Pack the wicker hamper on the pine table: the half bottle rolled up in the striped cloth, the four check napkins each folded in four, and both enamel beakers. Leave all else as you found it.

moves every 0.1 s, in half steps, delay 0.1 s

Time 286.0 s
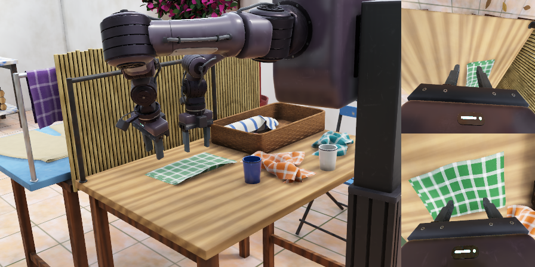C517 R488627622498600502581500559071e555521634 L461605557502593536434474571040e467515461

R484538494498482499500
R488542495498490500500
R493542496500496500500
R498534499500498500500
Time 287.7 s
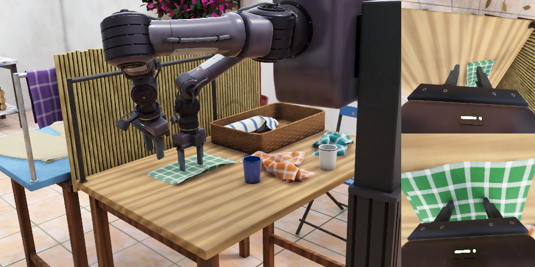C517 R483642620500600500573500568071e547532623 L461605556502593536434474571040e466515462

R504506499500500500496
R504506499500500500497
hold
hold
hold
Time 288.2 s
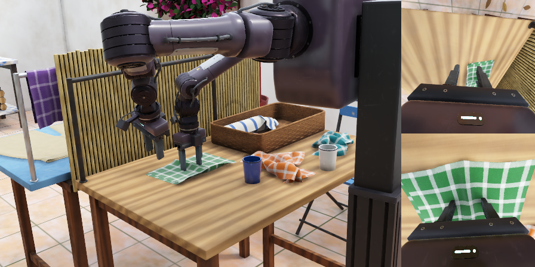C517 R483642620500600500573500568062e547532623 L461605557502593536434474571040e466515462

R504504499500500500493
hold
R504506499500500500496
hold
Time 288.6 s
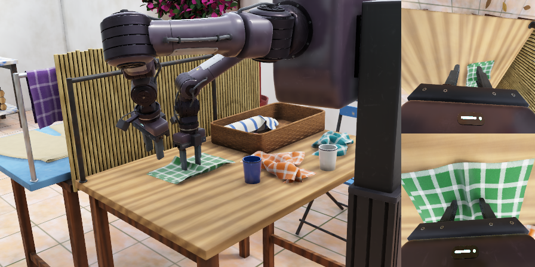C517 R483642620500600500573500568053e547532623 L461605557502593536434474571040e466515462

R506504499500500500493
hold
R504504499498500500496
hold
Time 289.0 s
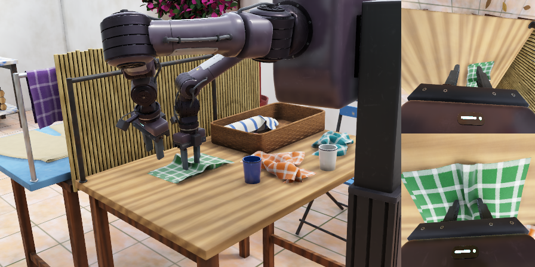C517 R483642620500600500573500568043e547532623 L461605557502593536434474571040e466515462

R506506499500500500493
hold
R503504497500500500496
hold
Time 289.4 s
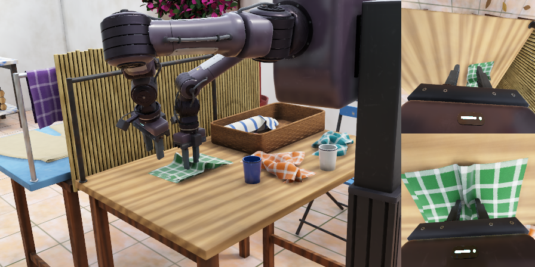C517 R483642621500600500573500568033e547532623 L461605557502593536434474571040e466515462

R503504497498500500493
hold
hold
R506506499
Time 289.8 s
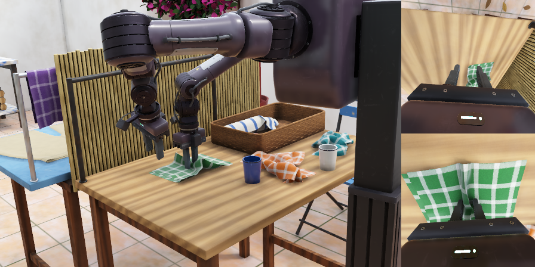C517 R483642620500600500573500568023e547532623 L461605557502593536434474571040e466515462

R504504499500500500496
hold
R503506497500500500493
hold
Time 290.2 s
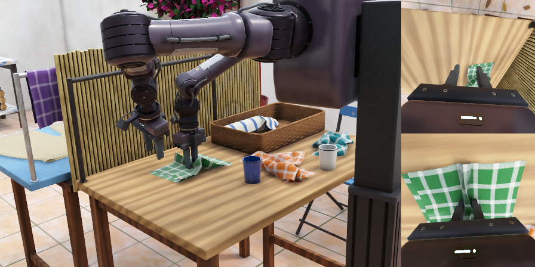C517 R483642620500600500573500568015e547532623 L461605557502593536434474571040e466515462

R506504499500500500494
hold
R506506500500500500493
hold
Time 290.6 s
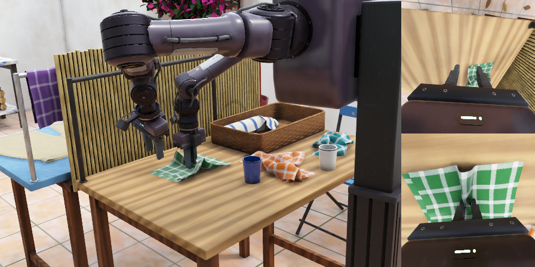C517 R483642620500600500573500568013e547532623 L461605557502593536434474571040e466515462

R506506500500500500494
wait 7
R506498499
R506490499
R506478500
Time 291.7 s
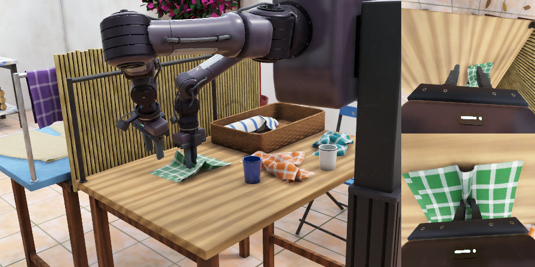C517 R483641620500600500573500568013e547532623 L461605557502593536434474571040e466515462

R506468500
R506464499500498502500
R504462499 L504498499
R507464502
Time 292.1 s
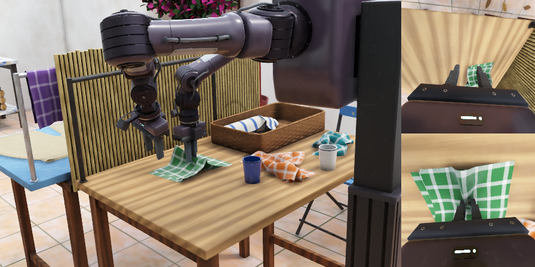C517 R484634620499600500573500569013e548528626 L461605557502593536434474571040e466515461

R507464502500500502500
R506464500
R506464500502500501500
R507464502
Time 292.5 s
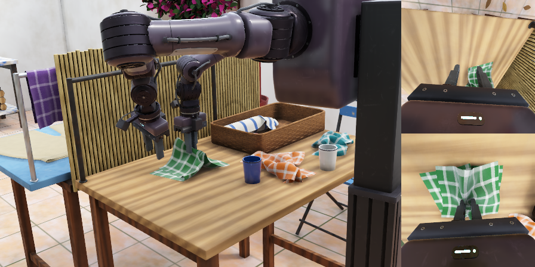C517 R484627620498600501573501569013e551522630 L461605557502593536434474571040e467515461

R507464502502500501500
R507464502502500501500
R507464504502500501500
R507464502500500502500
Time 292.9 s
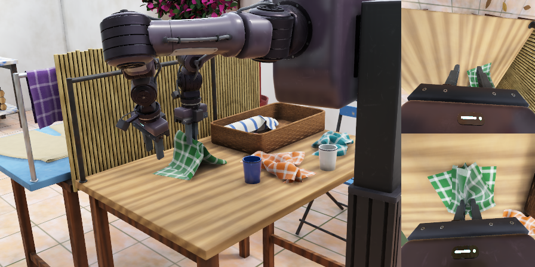C517 R485619621497600503573500568013e553518632 L461605557502593536434474571040e467515461

R506464500501500504500
R509464502503500503500
R509464502
R507466502502500501500
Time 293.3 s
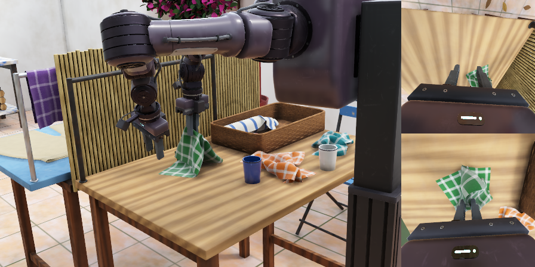C517 R486611621495600505573500569013e556513635 L461605557502593536434474571040e467515461

R505466503
R506474500
R504482501500500502500
R504490501
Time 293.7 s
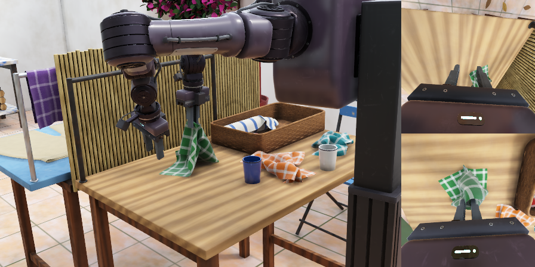C517 R487605622494600506573500569013e558509636 L461605557502593536434474571040e467515461

hold
hold
hold
hold
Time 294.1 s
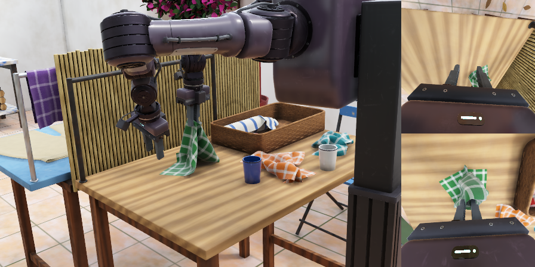C517 R487604622494600506573501568013e558508636 L461605557502593536434474571040e467515461

hold
hold
hold
hold
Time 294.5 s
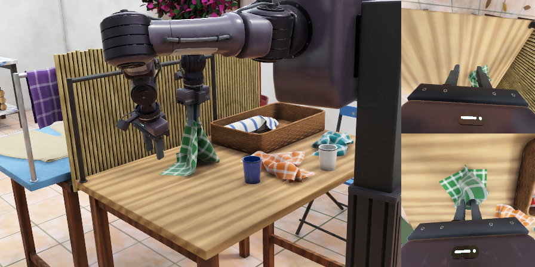C517 R487604622494600506573501569013e558508636 L461605557502593536434474571040e467515461

hold
hold
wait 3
R507504496e495498495
R512510489502500501500
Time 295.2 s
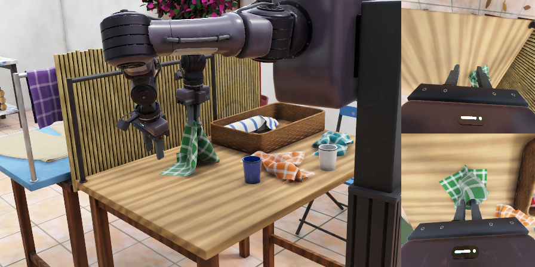C517 R487604622494600506573501568013e558508636 L461605557502593536434474571040e467515461

R515514480
R518518475502500501500
R520522472502502501500
R522524472
